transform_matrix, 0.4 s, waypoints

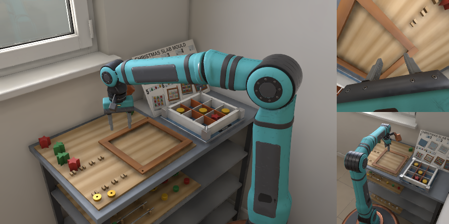R 656 -101 106, -1 -1 -100, 84 55 -1, 59. Camera 114 743 753, 32 -80 -51, -93 -38 1
matrix: -0.549 0.835 -0.007 0.656 0.836 0.549 -0.010 -0.101 -0.004 -0.011 -1.000 0.106; gripper: 0.059

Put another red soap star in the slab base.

matrix: -0.741 0.672 -0.004 0.738 0.672 0.741 -0.003 0.066 0.000 -0.005 -1.000 0.099
